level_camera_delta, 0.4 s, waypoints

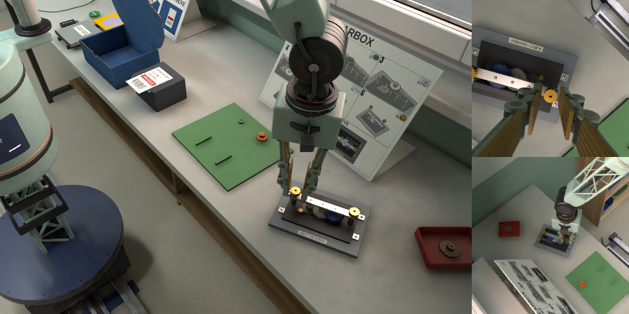R 131 677 560, 0 100 0, -96 0 28, 28. Camera 757, 0 72 69, 100 0 0

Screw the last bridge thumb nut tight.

R500500500500426500500
